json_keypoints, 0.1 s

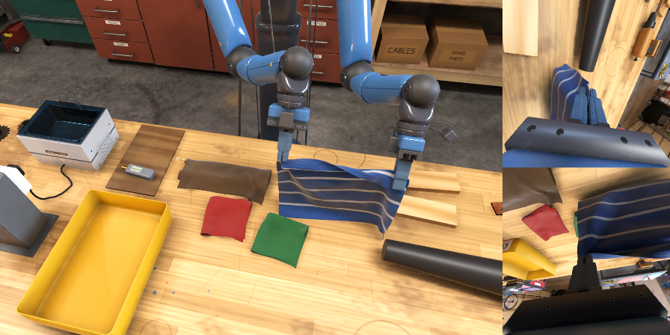R 598 90 1117, 57 -6 -82, 10 100 -1, 2. L 626 375 1083, 57 -5 -82, 82 -7 57, 7. Camera 1181 131 1799, -61 -13 -78, -16 99 -4
{"right": {"points": [529.9, 97.5, 1215.2, 596.8, 79.1, 1116.7, 599.0, 101.4, 1116.5]}, "left": {"points": [557.7, 380.2, 1181.7, 637.4, 373.6, 1091.2, 615.5, 375.6, 1075.7]}}

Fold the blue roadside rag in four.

{"right": {"points": [513.9, 98.8, 1202.2, 579.0, 81.2, 1102.5, 580.9, 101.1, 1102.3]}, "left": {"points": [542.0, 381.6, 1168.4, 621.2, 374.9, 1077.6, 599.8, 376.9, 1062.5]}}
